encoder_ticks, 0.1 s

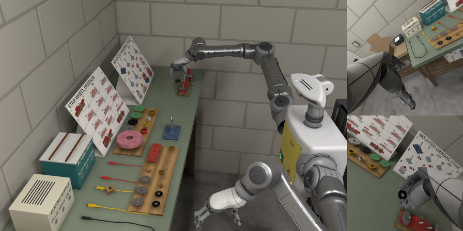R joints 73 109 -74 93 100 -51 14, 557 -692 142, 2 1 -100, 98 -18 2, 25, tips 15 29 134, 26 70 136, 7 69 135, -11 47 61. L joints 18 89 21 137 89 -93 52, 461 401 202, 0 0 -100, -100 0 0, 104, tips 9 10 133, 25 -112 135, 7 -113 135, -11 -113 131. Torso joints 614. Base. Camera 610 1180 1083, -1 -85 -53, -100 2 0
2881,3293,1204,3109,3185,1466,2210,25,15,29,134,26,70,136,7,69,135,-11,47,61,2255,3063,2286,3612,3059,986,2639,104,9,10,133,25,-112,135,7,-113,135,-11,-113,131,614,0,0,2048

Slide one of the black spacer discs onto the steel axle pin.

2865,3292,1201,3014,3258,1462,2090,10,15,37,132,25,64,134,7,68,134,-11,47,61,2256,3064,2285,3612,3059,987,2639,104,9,10,133,25,-112,135,7,-113,135,-11,-113,131,614,0,0,2048
